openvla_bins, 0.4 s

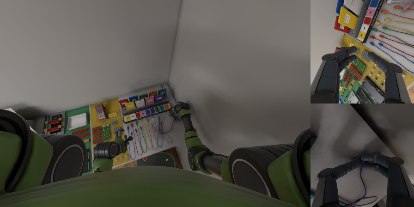R 183 131 1008, 23 55 81, 87 25 -42, 2, tips 0 -10 128, 12 6 130, -12 11 131. L -207 201 743, -11 -29 95, 49 81 30, 25, tips 0 22 145, 12 -21 147, -12 -20 147. Base. Head 3 62. Camera 953, 0 -47 -88

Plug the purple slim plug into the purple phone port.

128 128 128 128 128 128 0 128 129 127 128 126 127 128 127 127 128 128 128 128 128 128 51 128 128 128 128 128 128 128 128 128 128 128 128 128 128
